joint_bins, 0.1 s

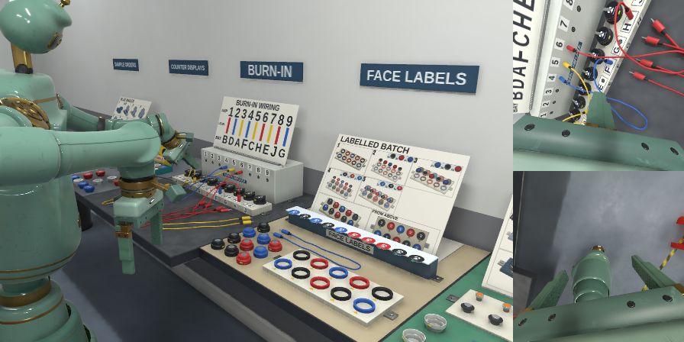R joints 60 98 -59 143 -122 98 -132, 284 -369 157, -1 0 -100, -54 -84 0, 110. L joints 55 55 -54 120 64 -106 26, 537 302 135, 60 20 -77, -66 -41 -63, 0. Torso joints 305. Base. Camera 227 -1131 528, 34 90 -28, 93 -36 -1

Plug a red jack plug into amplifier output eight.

128 128 128 128 128 128 128 255 127 112 131 124 132 110 178 0 128 128 128 128
